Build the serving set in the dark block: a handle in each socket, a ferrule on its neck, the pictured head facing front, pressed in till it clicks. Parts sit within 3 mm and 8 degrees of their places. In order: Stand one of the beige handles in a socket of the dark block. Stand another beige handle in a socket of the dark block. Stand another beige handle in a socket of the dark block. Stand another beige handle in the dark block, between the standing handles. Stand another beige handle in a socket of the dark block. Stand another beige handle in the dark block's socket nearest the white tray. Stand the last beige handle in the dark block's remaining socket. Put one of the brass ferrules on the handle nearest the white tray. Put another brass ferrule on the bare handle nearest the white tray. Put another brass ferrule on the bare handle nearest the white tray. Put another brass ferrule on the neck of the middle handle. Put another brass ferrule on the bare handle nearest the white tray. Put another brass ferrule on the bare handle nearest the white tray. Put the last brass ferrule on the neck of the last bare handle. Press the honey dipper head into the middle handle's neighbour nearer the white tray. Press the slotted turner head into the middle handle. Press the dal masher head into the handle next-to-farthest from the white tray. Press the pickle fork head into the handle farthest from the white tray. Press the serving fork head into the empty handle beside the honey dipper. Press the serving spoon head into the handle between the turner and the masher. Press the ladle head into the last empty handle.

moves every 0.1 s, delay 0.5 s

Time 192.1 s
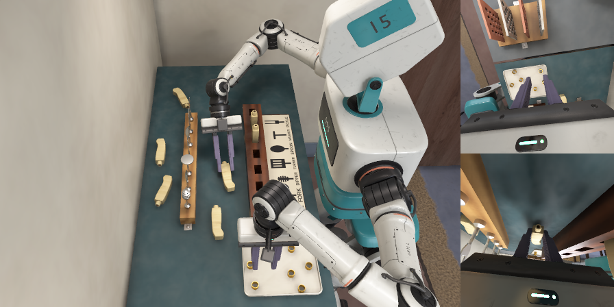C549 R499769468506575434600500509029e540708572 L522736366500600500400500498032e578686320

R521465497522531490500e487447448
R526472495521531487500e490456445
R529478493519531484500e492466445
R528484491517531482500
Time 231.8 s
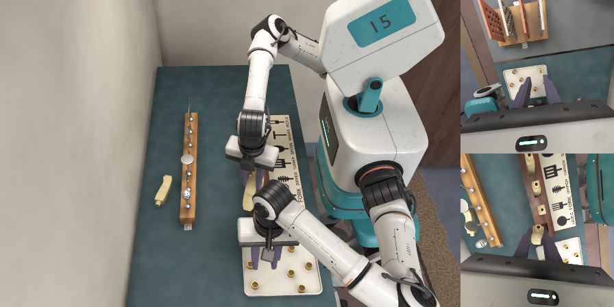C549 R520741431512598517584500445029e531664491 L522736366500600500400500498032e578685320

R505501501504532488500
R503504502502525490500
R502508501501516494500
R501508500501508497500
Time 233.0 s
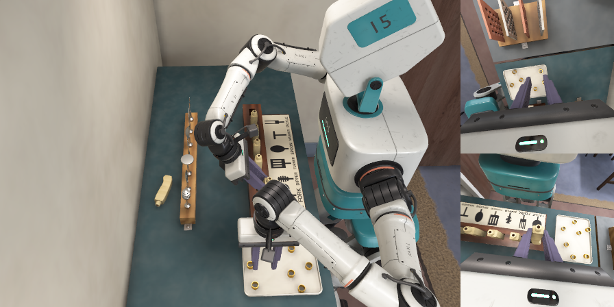C549 R527742429556583502503500400029e521678495 L522736366500600500400500498032e578685320

R502507501503502501500
R503507500
R503505500501500500500
R499504500501500496500
R495505500501500491500
R492508500500500488500
R492511500500500488500
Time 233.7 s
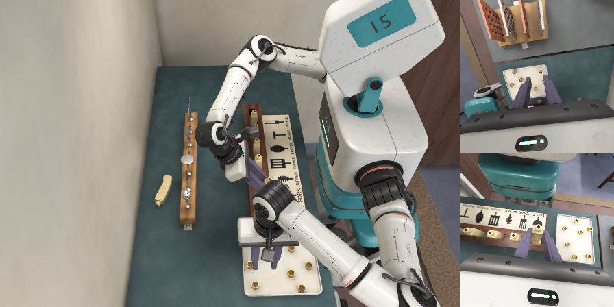C549 R528744429555583503501503400029e521678495 L522736366500600500400500498032e578685320

R494515500500500492500
R497518500
R499518500501500499500
R500515500
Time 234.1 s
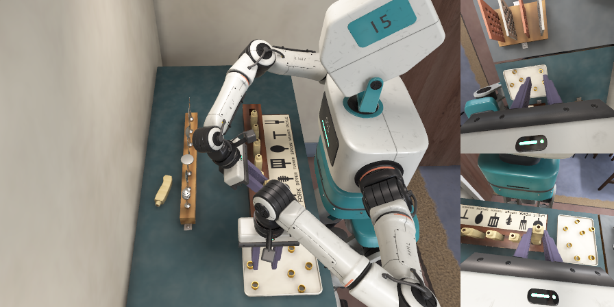C549 R526747429564576504502503400029e519685492 L522736366500600500400500498032e578685320

R500508500
R500502500
hold
hold
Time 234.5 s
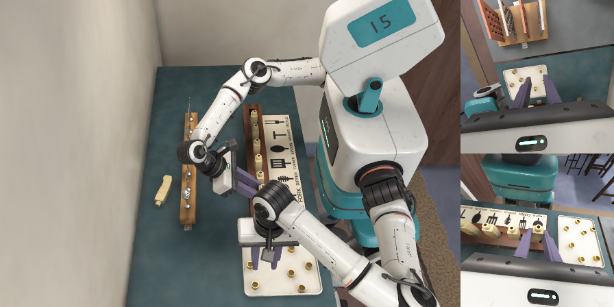C549 R525753429570571504502503400029e518694488 L522736366500600500400500498032e578685320

R500500500500500500513
hold
hold
hold
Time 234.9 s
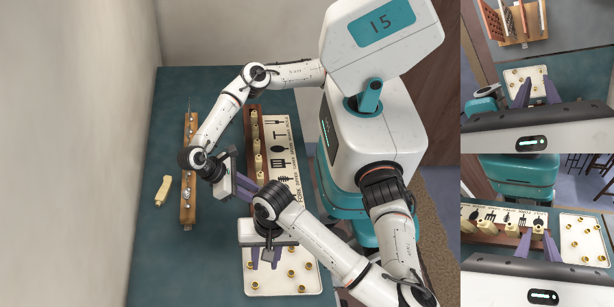C549 R525756429570571504502504400029e518695488 L522736366500600500400500498032e578685320

R500497500
R499482500
R496468502499500501500
R480470515499500507500
R463480529499500513500e500472520
R453489536498496517500
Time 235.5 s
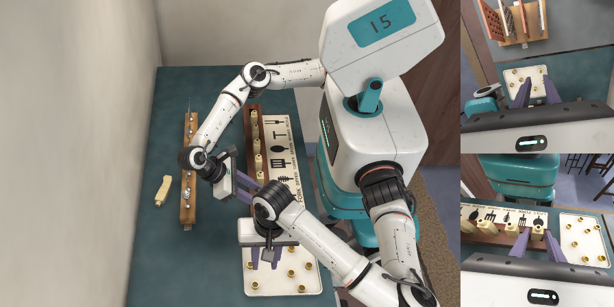C549 R525756429570571504502504400042e518695488 L522736366500600500400500498032e578685320

R452496537497490520500
R456500533496478519500
R460500529495467517500
R464500524494462514500
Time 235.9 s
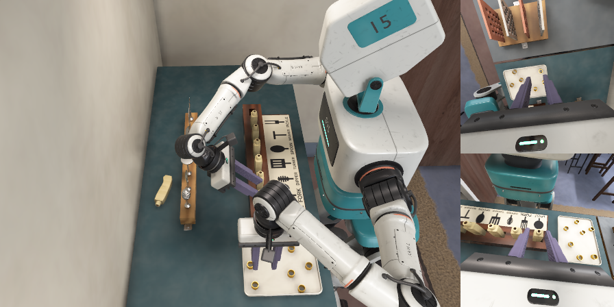C549 R519745434565576503502503400042e519685494 L522736366500600500400500498032e578685320

R466500520493460511500
R467501516493459509500
R467501514493459507500e500496513
R467501510494459504500e499500508
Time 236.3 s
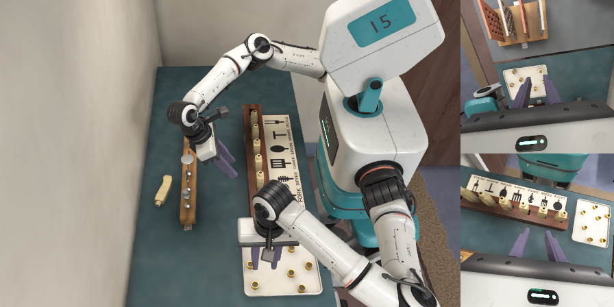C549 R500743449540591511524501403042e520678501 L522736366500600500400500498032e578685320

R467501506495459502500e497505501
R466502501497458500500
R467502496499458500500
R468502490500458501500
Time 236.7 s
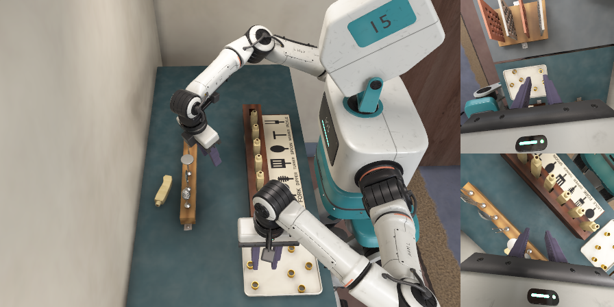C549 R485743458515597518575500434042e520675506 L522736366500600500400500498032e578685320

R469504486500458501500
R471509484500458500500
R473515484500457500500
R476523485500457501500
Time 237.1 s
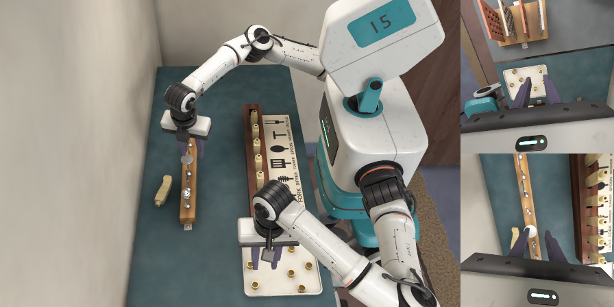C549 R470743460502599517600499490042e519679504 L522736366500600500400500498032e578685320

R480530488500458501500
R486536492500462501500
R491537495500466500500
R496531497500475500500
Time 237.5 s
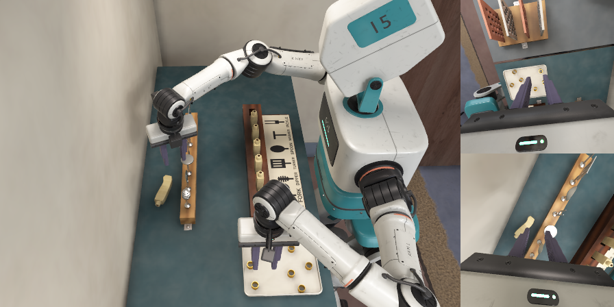C549 R457746455492599515586499551042e518687494 L522736366500600500400500498032e578685320

R499522499499485500500
R500512500
R500504500500498500500
hold
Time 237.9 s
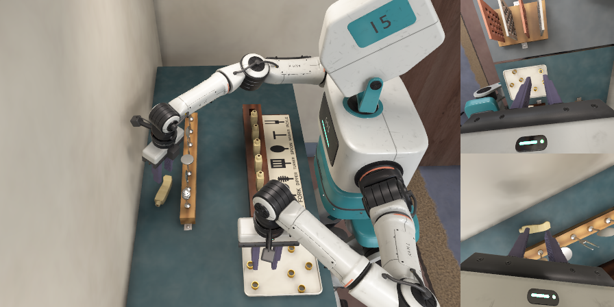C549 R449760450485598508543500590042e516695495 L522736366500600500400500498032e578685320

hold
hold
R500499500500501500540
R500499500500501500540
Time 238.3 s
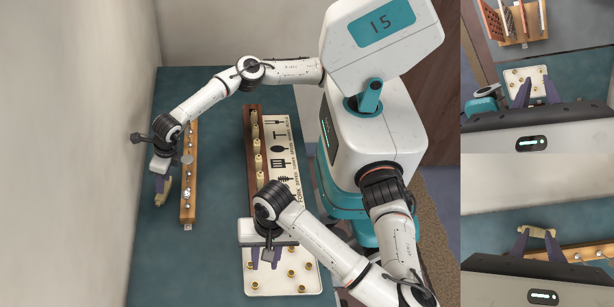C549 R449768450484599504524500597042e515697498 L522736366500600500400500498032e578685320

R500500500500500500540
R500500500500500500540
R500500500500500500540
R500500500500500500540
R500500500500500500540
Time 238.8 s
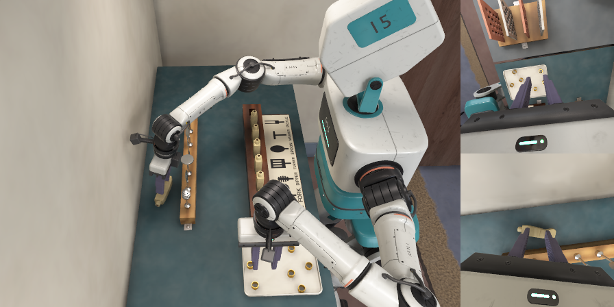C549 R449768450484599504524500597042e515697498 L522736366500600500400500498032e578685320

R500500500500500500525
hold
hold
hold
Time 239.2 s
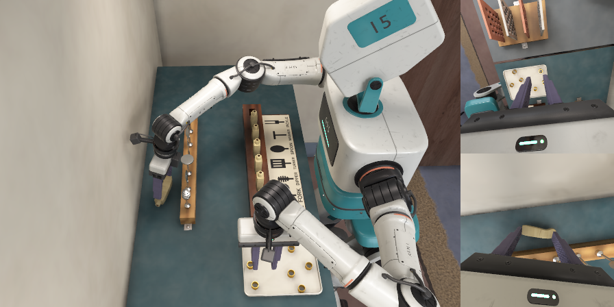C549 R449768450484599504524500597092e515697498 L522736366500600500400500498032e578685320

hold
hold
hold
R500506500
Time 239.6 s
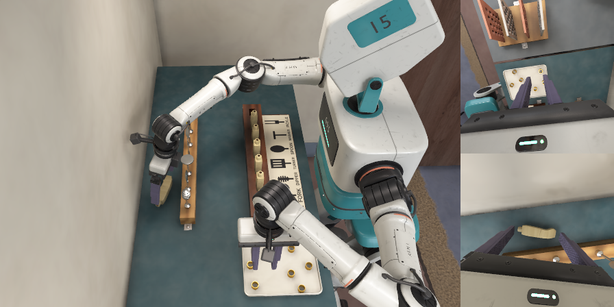C549 R449768450484599504524500597128e515697498 L522736366500600500400500498032e578685320

R500516500500500501500
R499520500
R499517500
R500511499499499500500
R500505499
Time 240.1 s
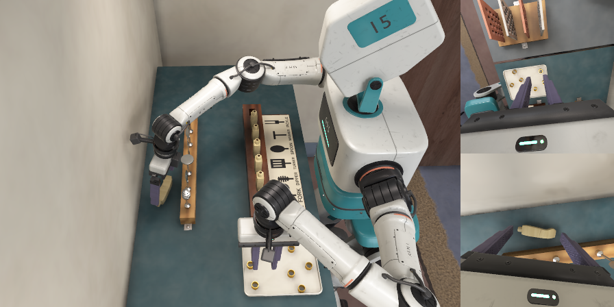C549 R449769450484599504524500597128e515698498 L522736366500600500400500498032e578685320

hold
hold
hold
hold
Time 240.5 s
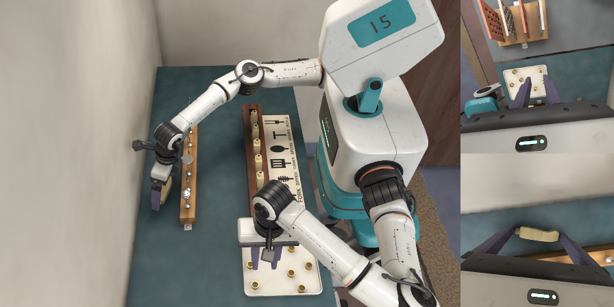C549 R449776450483598504524500597128e515701498 L522736366500600500400500498032e578685320

R500500500500500500477
hold
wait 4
R500490501
R500474501500499500490
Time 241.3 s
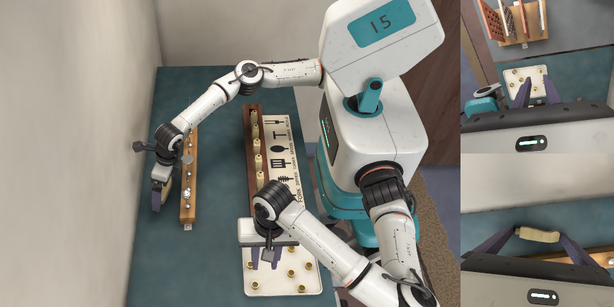C549 R448776450483598503523501597122e514701498 L522736366500600500400500498032e578685320

R502457505500498500500
R506448511501497500500e504466515
R510446521500497500500
R514450530500496499500
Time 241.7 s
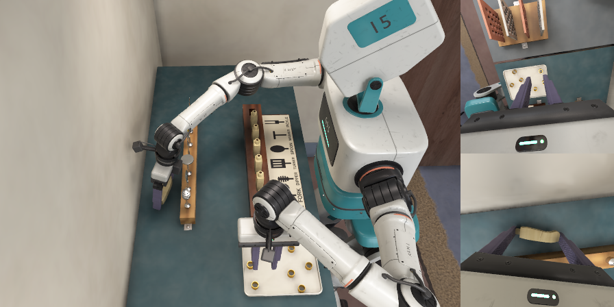C549 R448773450483598503523501597112e515700499 L522736366500600500400500498032e578685320

R518458538500496499500
R522467545500496499500
R525476551500496499500
R525484553500495499500
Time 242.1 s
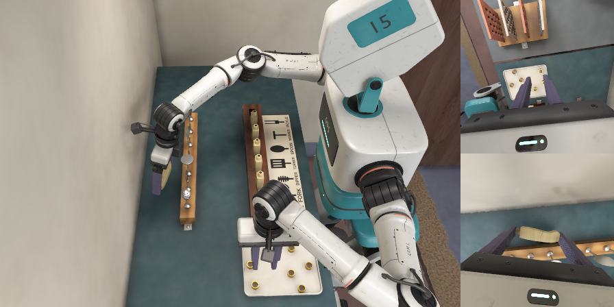C549 R451754455482598503519500598112e516687506 L522736366500600500400500498032e578685320

R526489555501495499500
R527492556501495499500e525496554
R527494556501495499500e528500551
R526496555500495498500e530506549
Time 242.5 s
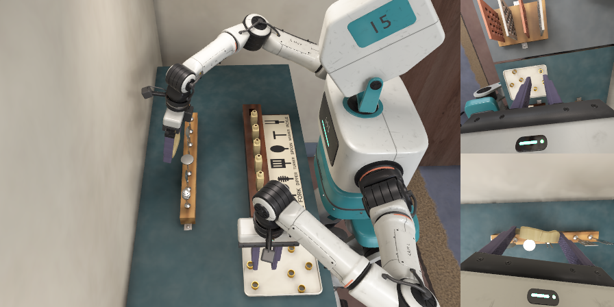C549 R462738476481598501512501599112e521677529 L522736366500600500400500498032e578685320

R526503555500495498500e532512547
R526512554501495499500e534516544
R523525549501496500500
R519537541501496499500
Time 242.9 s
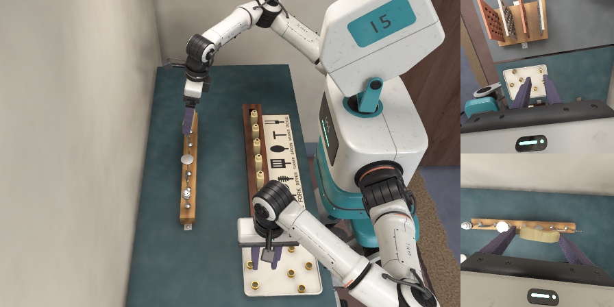C549 R472735496481598501505500600112e533675554 L522736366500600500400500498032e578685320

R515548532501496499500
R511555522500496499500
R507555514500496500500
R504552508500497500500e505516506
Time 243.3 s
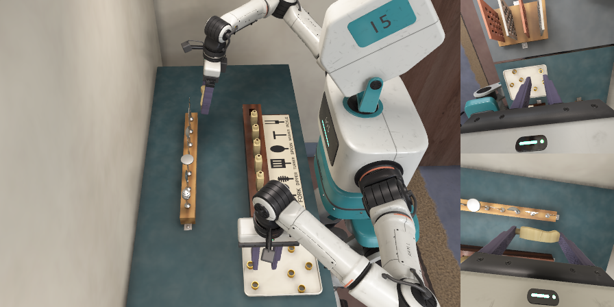C549 R484740519482598499498501600112e548682573 L522736366500600500400500498032e578685320

R502542503500498500500e500511502
R501529501e498507500
R500516500
R500506500
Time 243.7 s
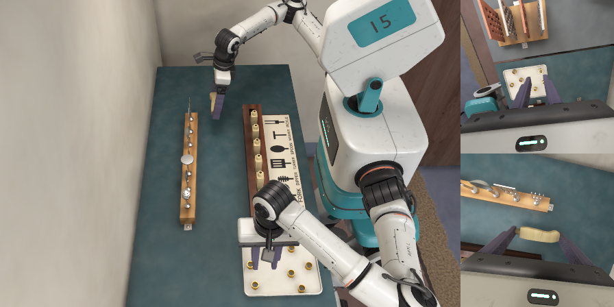C549 R489765530483599498491500600112e556694581 L522736366500600500400500498032e578685320

hold
hold
hold
R500500500500500500516
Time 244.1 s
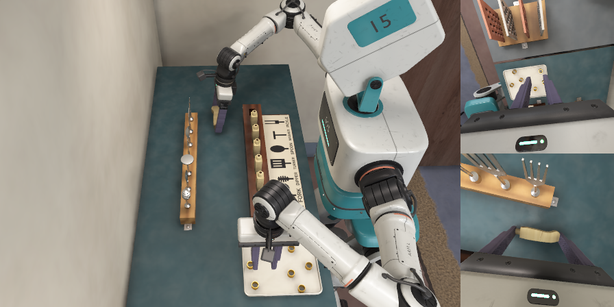C549 R490776530483599498489500599112e556698582 L522736366500600500400500498032e578685320

hold
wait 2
R500498500
R499494500
R499488500
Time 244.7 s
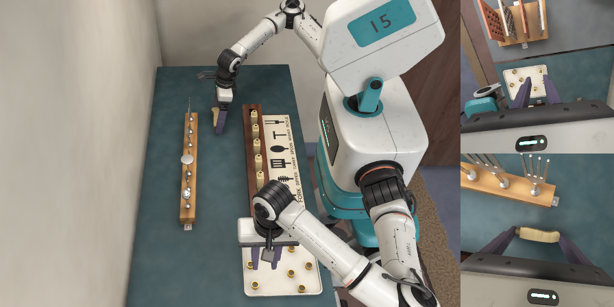C549 R490776530483599498489500599123e556698582 L522736366500600500400500498032e578685320

R500483500
R500485500
R500493500
hold
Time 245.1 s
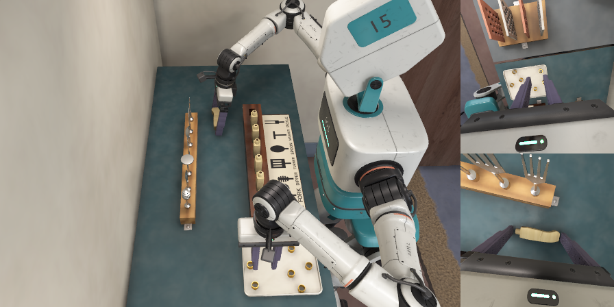C549 R490776530483599498489500599128e556698582 L522736366500600500400500498032e578685320

R500500500
hold
R500496500500505503460
R500488500500515507460
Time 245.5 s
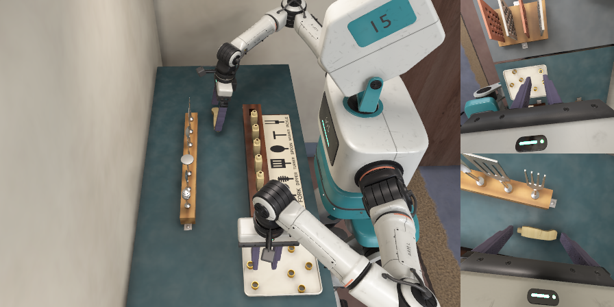C549 R490770530483599498489500599128e556696582 L522736366500600500400500498032e578685320

R500481499501525511460
R500479498502532514500
R500480496504535515500e488485491
R501481495505536515460
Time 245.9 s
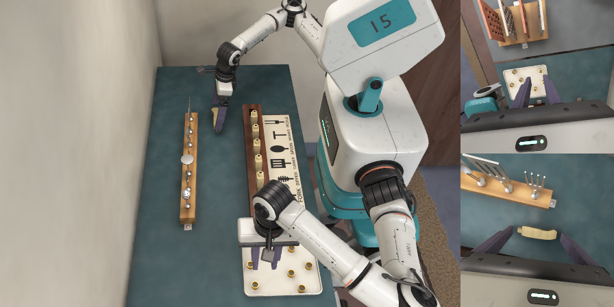C549 R490769530481598498492500600128e557696582 L522736366500600500400500498032e578685320

R501483494508536514460
R501486493509537513460
R501496493511537512460
R501510494513537510477e450488437
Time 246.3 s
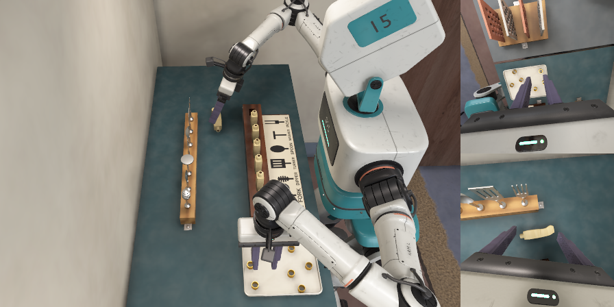C549 R490761529465593514536499593089e556693581 L522736366500600500400500498032e578685320

R501518496513535508500e457492433
R500519498513531506500e468496439
R500518499510524504500e478504454
R500516500506516502500
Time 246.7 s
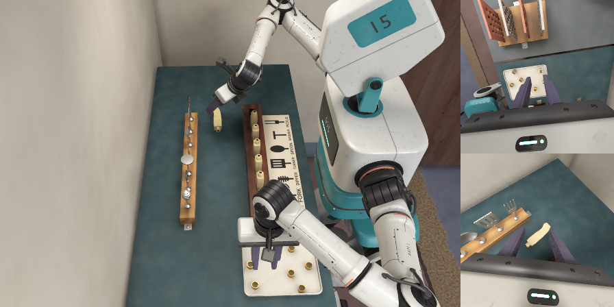C549 R490756526467579552584499555044e537685564 L522736366500600500400500498032e578685320

R501511500503508501500
hold
R500501499500500500500
hold
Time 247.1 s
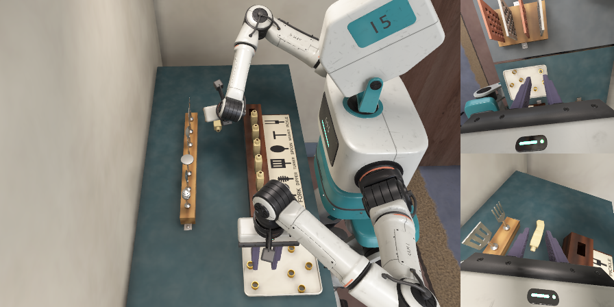C549 R490763526487566574598500518044e521684539 L522736366500600500400500498032e578685320

hold
hold
R500510501
R500520502499501501500
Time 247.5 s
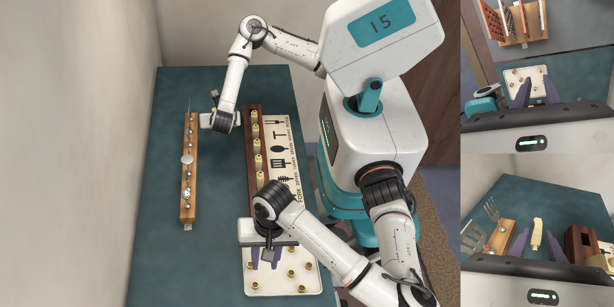C549 R490766526492564576599500510044e519687535 L522736366500600500400500498032e578685320

R500522502
R500516501500500500500
R501508500
hold
R500500500
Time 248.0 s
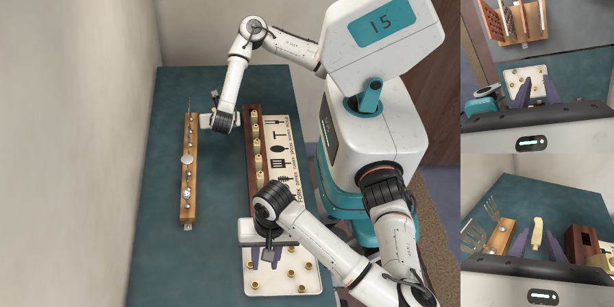C549 R490769526492564576599500510044e518689535 L522736366500600500400500498032e578685320

hold
R500500500500500500478
hold
hold
